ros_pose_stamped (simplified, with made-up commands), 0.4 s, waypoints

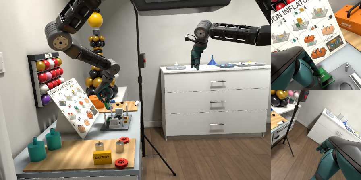R 370 -139 324, 0 0 -100, 100 -1 0, 96, tips 15 -12 123, 21 106 124, 4 106 125, -13 107 122. L 380 384 141, 12 -22 -97, -5 -98 22, 2, tips 15 -34 124, 16 -58 125, 7 -46 63, -10 -43 56. Base. Camera -834 117 476, 97 7 -22, 6 -100 -6
right_pose: {position: {x: 0.3704, y: -0.1387, z: 0.3239}, orientation: {x: -0.710, y: -0.704, z: 0.000, w: 0.000}}
right_gripper: {position: 0.0960}
right_thumb: {thumb_x: 0.0149, thumb_y: -0.0120, thumb_z: 0.1231}
right_index: {index_x: 0.0211, index_y: 0.1056, index_z: 0.1242}
right_middle: {middle_x: 0.0039, middle_y: 0.1063, middle_z: 0.1253}
right_ring: {ring_x: -0.0125, ring_y: 0.1067, ring_z: 0.1216}
left_pose: {position: {x: 0.3799, y: 0.3843, z: 0.1408}, orientation: {x: 0.992, y: -0.018, z: 0.060, w: 0.110}}
left_gripper: {position: 0.0024}
left_thumb: {thumb_x: 0.0151, thumb_y: -0.0342, thumb_z: 0.1236}
left_index: {index_x: 0.0162, index_y: -0.0576, index_z: 0.1249}
left_middle: {middle_x: 0.0065, middle_y: -0.0456, middle_z: 0.0629}
left_ring: {ring_x: -0.0103, ring_y: -0.0429, ring_z: 0.0558}
base: {forward: 0.0000, left: 0.0000, turn_left: 0.000}

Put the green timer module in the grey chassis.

right_pose: {position: {x: 0.3702, y: -0.1388, z: 0.3242}, orientation: {x: -0.710, y: -0.704, z: 0.000, w: 0.000}}
left_pose: {position: {x: 0.3831, y: 0.3830, z: 0.0861}, orientation: {x: 0.992, y: -0.015, z: 0.063, w: 0.109}}
left_gripper: {position: 0.0000}
left_thumb: {thumb_x: 0.0181, thumb_y: -0.0492, thumb_z: 0.1186}
left_index: {index_x: 0.0180, index_y: -0.0425, index_z: 0.1198}
left_middle: {middle_x: 0.0064, middle_y: -0.0447, middle_z: 0.0635}
left_ring: {ring_x: -0.0102, ring_y: -0.0421, ring_z: 0.0566}
